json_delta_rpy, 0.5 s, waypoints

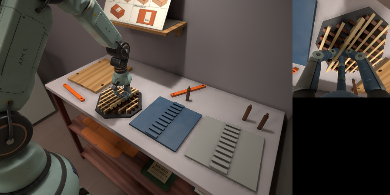R 450 39 919, -1 1 -100, 11 99 1, 4, tips 0 -14 146, 6 5 146, -6 5 145. Camera -14 -469 1455, 61 48 -63, 60 -80 -3

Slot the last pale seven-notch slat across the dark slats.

{"arm": {"position": {"x": -0.8, "y": 0.8, "z": -15.7}, "rotation": {"roll": -2.9, "pitch": 0.1, "yaw": 0.4}, "grip": 0.00, "thumb": {"thumb_x": 0.0, "thumb_y": 10.9, "thumb_z": -5.4}, "index": {"index_x": -10.7, "index_y": -7.3, "index_z": -6.9}, "middle": {"middle_x": 8.8, "middle_y": -6.2, "middle_z": -5.9}}}
